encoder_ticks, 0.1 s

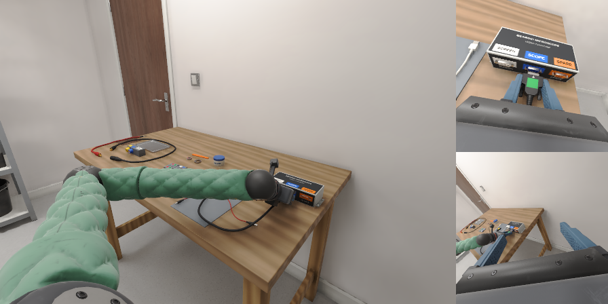R joints 57 32 -25 134 -122 75 34, 655 -55 1138, 64 72 -26, 71 -69 -14, 110. L joints 49 79 -52 130 -148 63 68, 723 448 851, 82 11 -56, 14 -99 0, 39. Torso joints 479. Camera 121 72 1278, 62 70 -36, 75 -66 0
2700,2415,1759,3575,660,2907,2437,110,2600,2949,1452,3523,361,2767,2819,39,479

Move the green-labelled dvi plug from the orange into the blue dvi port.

2700,2415,1759,3576,660,2907,2438,110,2602,2947,1453,3519,362,2766,2815,29,479
